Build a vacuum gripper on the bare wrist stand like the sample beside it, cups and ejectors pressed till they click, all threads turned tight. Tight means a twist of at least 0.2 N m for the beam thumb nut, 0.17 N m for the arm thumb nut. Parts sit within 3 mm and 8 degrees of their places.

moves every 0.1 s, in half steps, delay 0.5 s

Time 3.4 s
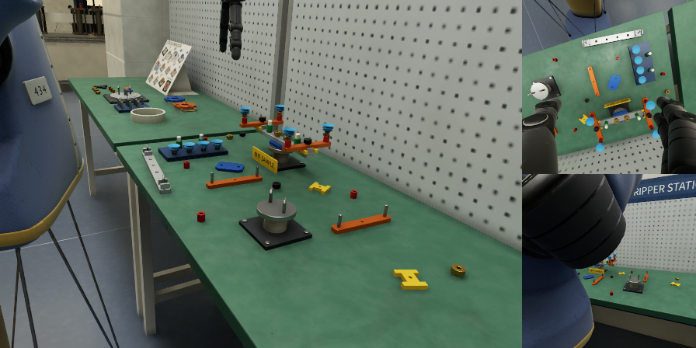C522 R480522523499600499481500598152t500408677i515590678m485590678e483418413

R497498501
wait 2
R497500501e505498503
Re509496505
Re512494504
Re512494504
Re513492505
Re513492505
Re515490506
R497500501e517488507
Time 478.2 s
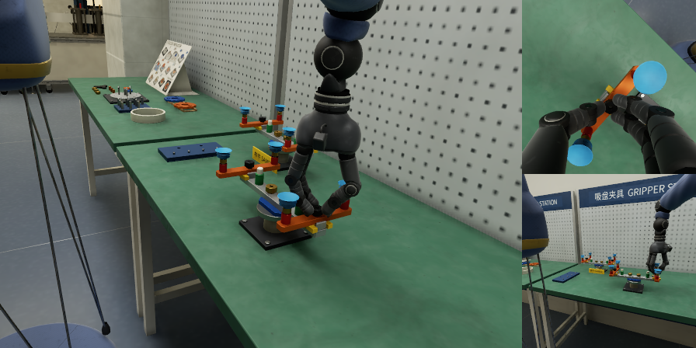C522 R531579413500600499408500540009t500484675i515515678m485514677e486457323

R497496500500562500500t500534480i500469484m500470484e501496499
R497496500500554500500t500537478i500467483m500468483
R497496503500538500500t500536478
R496498501500520500500i500467482m500470483
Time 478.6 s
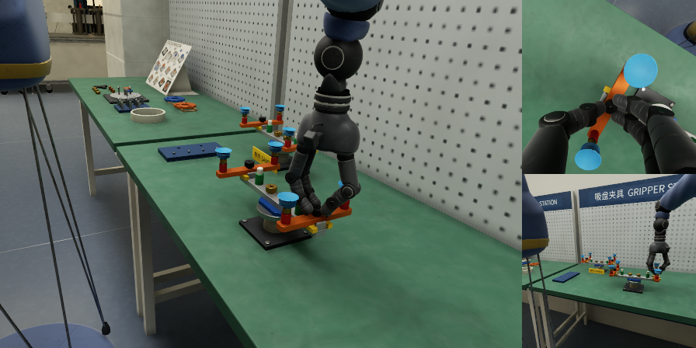C522 R531579413500600499419501559009t500483674i515515678m485514677e486457323

Rt500529482i500468483m500474485
hold
hold
Rt500528483i500469484m500475486
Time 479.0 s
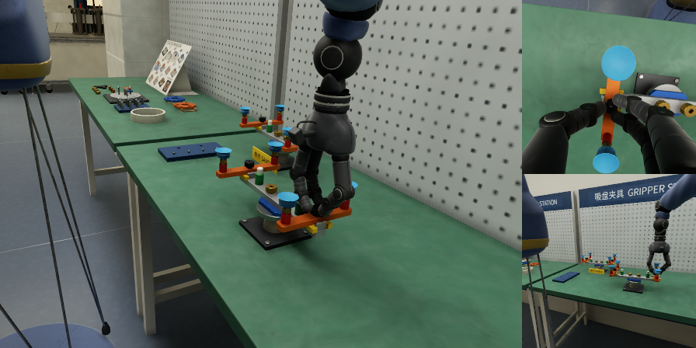C522 R531579413501600499447501585005t500485674i515515678m485511676e486457323

Rt500517491i500480490m500486492
Rt500498502i500498498m500504500
Rt500486505i500509500m500514502
Rt500483506i500510501m500516503
Rt500481507i500510502m500515503
Rt500482506i500504501m500505501
Rt500496501i500500501
Rt500503499i500499500m500498500
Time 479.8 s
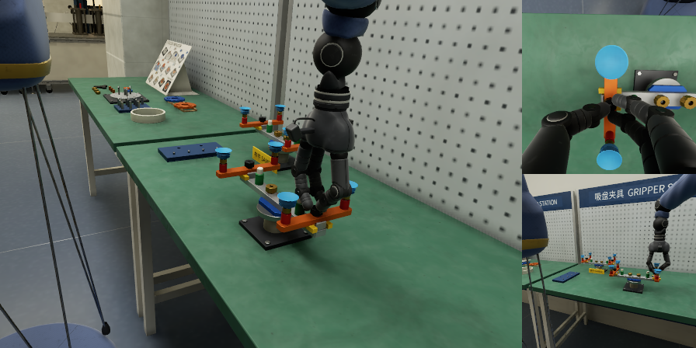C522 R531578413501600499452501588000t500490671i515515677m485509675e486457323

hold
Rt500504499
hold
hold
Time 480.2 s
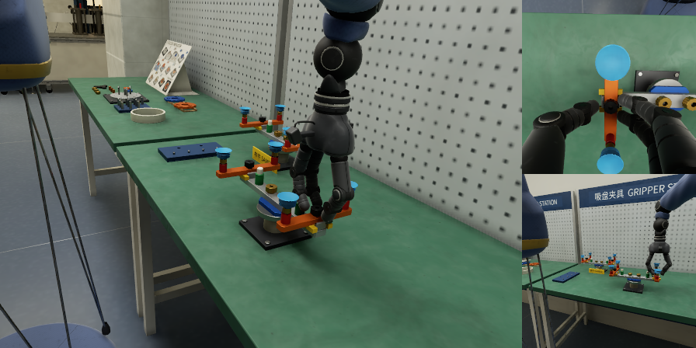C522 R531580413500600499452501588031t500471678i515524678m485525678e486457323

R499498501500476500500
R499498501500452500500
R497498503500442500500
R497496503500440500500
R497496503500440500500
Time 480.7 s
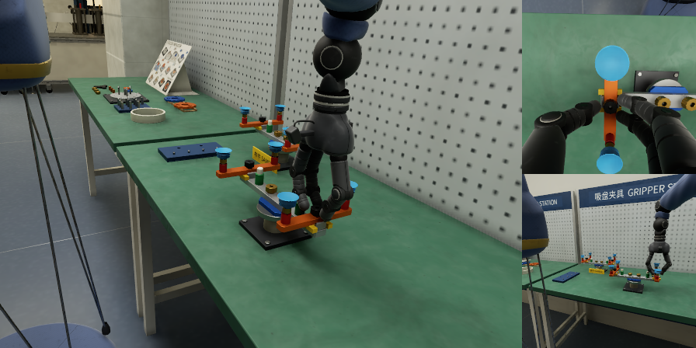C522 R530579413500600499452501588025t500475677i515523678m485523678e486457323

R499496501500446500500e501494499
R499496501500468500500
hold
hold
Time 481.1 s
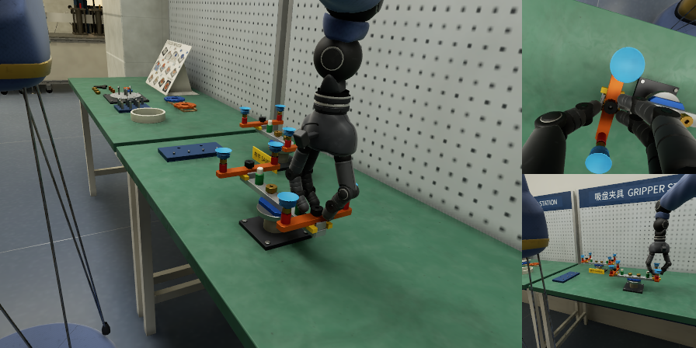C522 R531580413500600500429501570025t500476677i515523678m485523678e486457323

Rt500504500i500495500m500495500
Rt500505500i500494500
Rt500505500i500494500m500494500
Rt500505500i500494500m500494500
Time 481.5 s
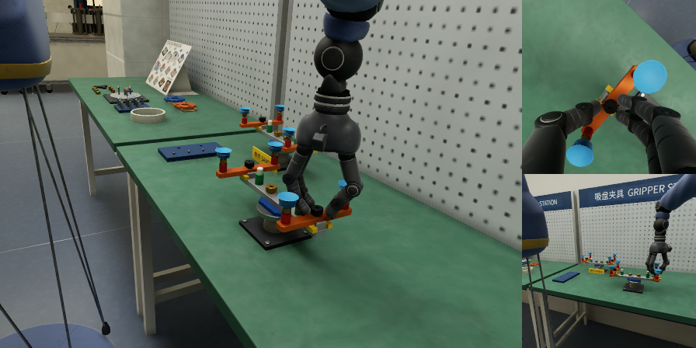C522 R531580413500600500408500540024t500476677i515523678m485523678e486456323

Rt500501500i500499500m500494500
Rt500503499i500497499m500498499
Rt500506497i500495497m500496497
Rt500510496i500492497m500495497
